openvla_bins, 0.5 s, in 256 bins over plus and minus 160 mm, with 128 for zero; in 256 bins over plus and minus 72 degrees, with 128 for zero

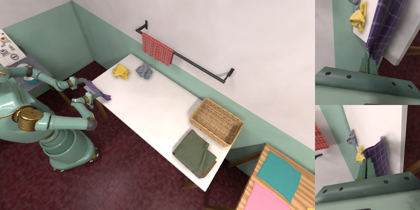R -526 -89 1384, 55 -35 76, -33 74 58, 2. L -711 -234 1474, 54 -35 76, -34 74 58, 2. Base. Camera 1288, 6 -51 -86

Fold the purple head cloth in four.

145 97 112 116 120 132 1 144 99 113 116 119 133 0 128 128 128
